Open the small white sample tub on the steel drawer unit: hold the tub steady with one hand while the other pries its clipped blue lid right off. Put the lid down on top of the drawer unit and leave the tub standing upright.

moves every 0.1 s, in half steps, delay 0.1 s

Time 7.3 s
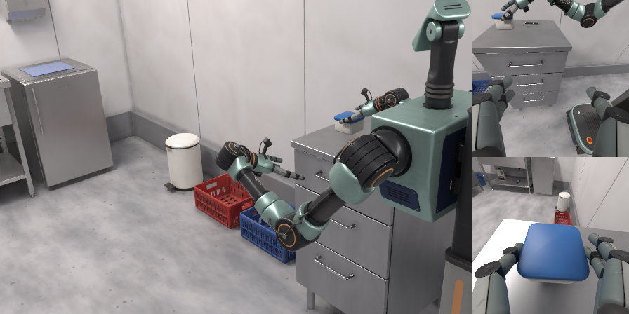C523 R603672742439550562566489574095t500450648i512567647m488559648e684671647 L531675632579544542547500412116t500567646i512434647m488434647e530683550

R453486403500464500500
R451492403500462500500
R449492401500462500500
R449492401500462500500
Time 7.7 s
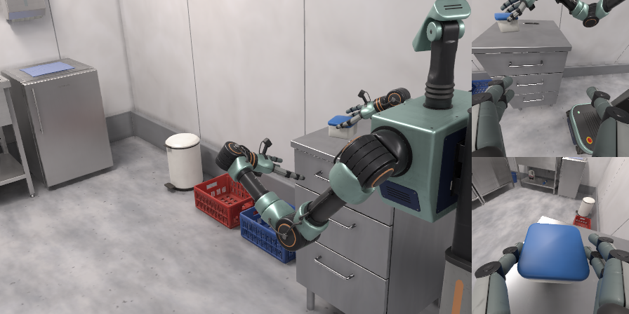C523 R593670721425550544545489589095t500450648i512567647m488559648e688672644 L531675632579544542547500412116t500567646i512434647m488434647e530683550

R449492401500462500500
R451494403500462500500
R451492405500462500500
R451492405498462502500
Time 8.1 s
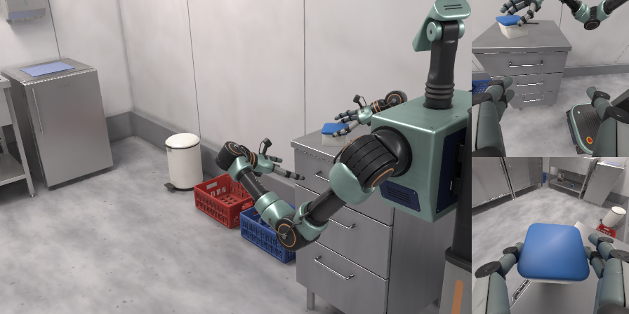C523 R582669700416550521518488598095t500450648i512567647m488559648e685677641 L531675632579544542547500412116t500567646i512434647m488434647e530683550

R451492407498462502500
R451492407500464500500
R449492403500462500500
R449492405500462500500
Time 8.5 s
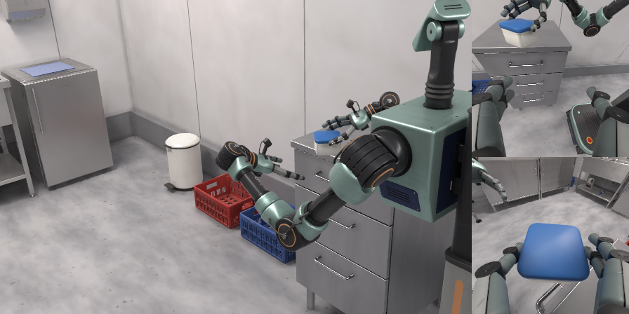C523 R572668679413550498491489599095t500450648i512567647m488559648e672684637 L531675632579544542547500412116t500567646i512434647m488434647e530683550

R449492403500462500500
R449492405500464500500
R451492407500464500500
R456494415500468498500
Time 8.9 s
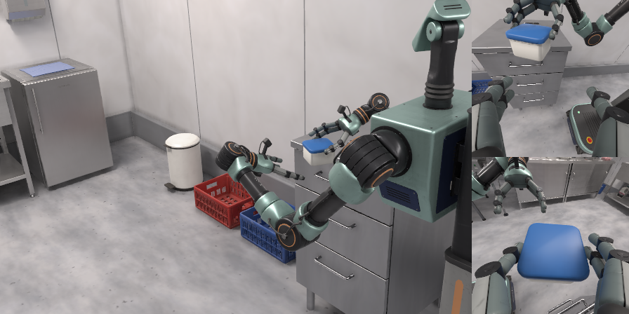C523 R561667658417550474465489593095t500450648i512567647m488559648e651690629 L531675632579544542547500412116t500567646i512434647m488434647e530683550

R461494426500472498500
R470494441500476500500
R480494458500482500500
R490496477
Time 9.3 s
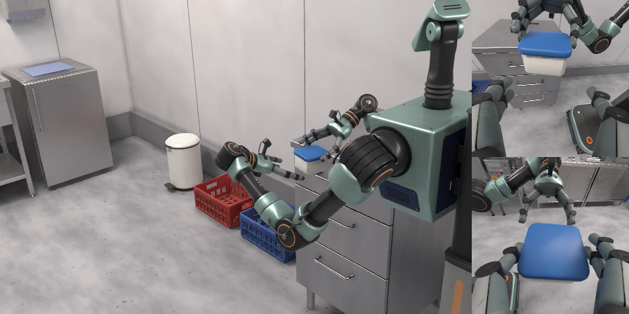C523 R554666644423550460448489585095t500450648i512567647m488559648e636690621 L531675632579544542547500412116t500567646i512434647m488434647e530683550

hold
hold
hold
hold
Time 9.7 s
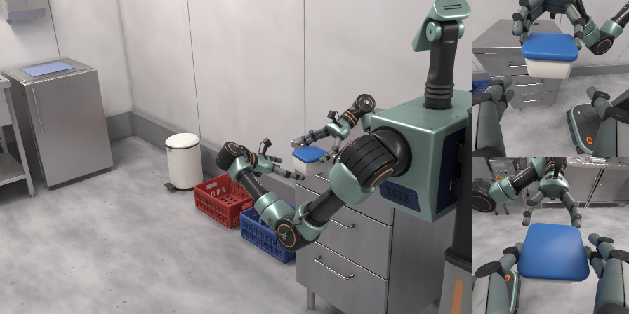C523 R554666643424550459448489585095t500450648i512567647m488559648e634690620 L531675632579544542547500412116t500567646i512434647m488434647e530683550

hold
R502500498
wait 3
L521500510t500494500i500504500m500504500
L542504524502502500500
